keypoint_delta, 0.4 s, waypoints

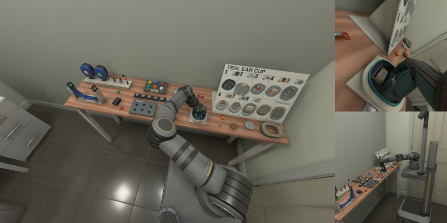R 199 695 447, 0 100 0, 97 0 -22, 2, tips 15 28 90, 15 49 92, 5 37 63. Base. Camera 1475, 0 83 55, 100 0 0

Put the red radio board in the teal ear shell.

R501507503504499500496499502t500501500i500501501m500500500 B500500500
